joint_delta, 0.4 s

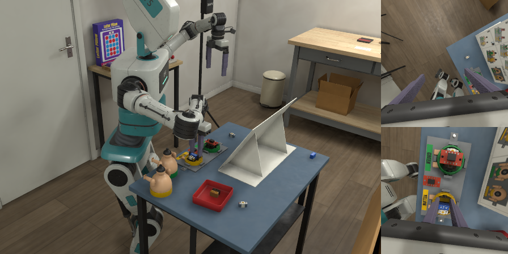R joints 85 36 -99 129 80 -83 33, 315 -109 48, 0 0 -100, 87 -49 0, 33. L joints 123 62 -88 112 -63 112 -85, 359 289 317, 0 0 -100, 64 -77 0, 128. Torso joints 364. Base. Camera 485 -1594 979, -12 87 -47, 99 14 2

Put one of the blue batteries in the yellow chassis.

R488497490492484507497491 L499498500497499500499500 B500500500
